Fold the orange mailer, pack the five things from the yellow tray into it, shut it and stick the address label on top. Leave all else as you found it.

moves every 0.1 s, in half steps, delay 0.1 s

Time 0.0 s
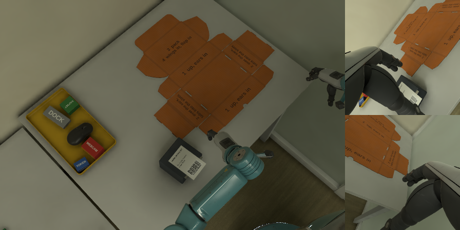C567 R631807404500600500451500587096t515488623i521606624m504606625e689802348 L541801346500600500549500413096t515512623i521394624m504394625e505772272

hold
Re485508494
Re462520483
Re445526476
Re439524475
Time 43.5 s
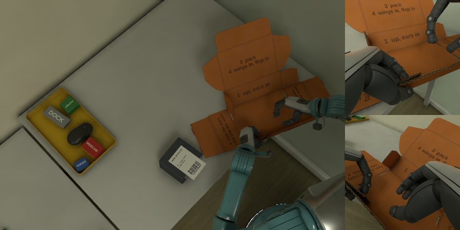C567 R604832385460590479444494583026t515527624i521567625m504567625e698829362 L581847373559579517530498405013t515465623i521435624m504439625e540830274

R536516474475546523500 Lt501496499
R516538490485522517500 Lt501497499
R504552502493506510500 Lt501495499i500501500
R499556506496500507500 Lt501493498i500502499
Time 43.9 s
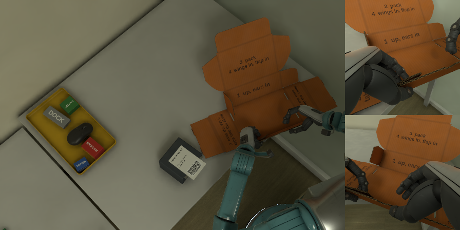C567 R608838382444580478464500593026t515526624i521567625m504567625e706834348 L581847373559579517530498405012t515465623i521436624m504440625e540830274

R498542504 Lt501492498i500503499m501505498
Lt501491497i500503499m501506498
Lt501490497i500503499
R500500500 Lt501491497m500507497
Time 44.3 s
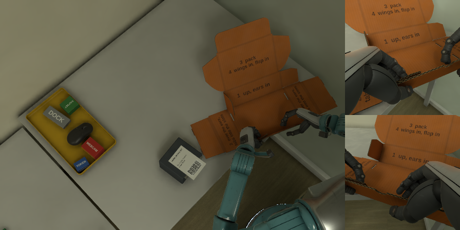C567 R608843382443579477463500593026t515526624i521567625m504567625e708834345 L581847373559579517530498405008t516462623i521439623m504439625e540830274

Lt501491497i500503499m500509496
hold
hold
L501500498i500502500
hold
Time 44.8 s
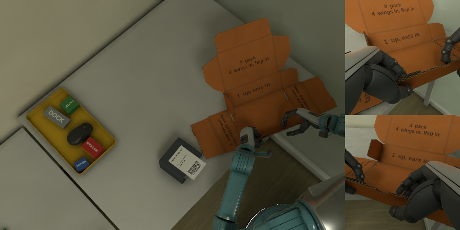C567 R608843382443579477463500593026t515526624i521567625m504567625e708834345 L581847373559579517530498405007t516462623i521440623m504440625e540830274

hold
Rt500501500
Rt500504500i500496500m500496500
hold
Rt500504500i500496500m500496500
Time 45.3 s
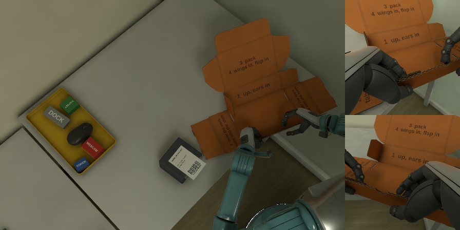C567 R608843382443579477463500593020t515529624i521565625m504565625e708834345 L581847373559579517530498405007t516462623i521440623m504440625e540830274

Rt500504500i500496500m500496500
Ri500496500m500496500
Rt500504500i500495500m500496500
Rt500504500i500495500m500496500
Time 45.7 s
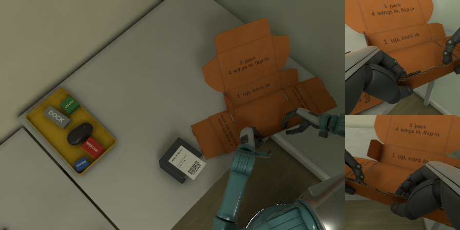C567 R608843382443579477463500593012t515533624i521560625m504560625e708834345 L581847373559579517530498405007t516462623i521440623m504440625e540830274

Rt500504500i500495500m500496500
Rt500504500i500495500m500495500
Rt500504500i500495500m500495500
Rt500504500i500495500m501500500
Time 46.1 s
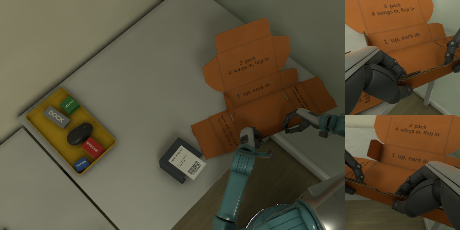C567 R608843382443579477463500593003t515537624i521554626m504556626e708834345 L581847373559579517530498405007t516462623i521440623m504440625e540830274

Rt500503499i500498499m501499499
Rt501509496i500495497m501497498
Rt501514494i500492495m500494497
hold
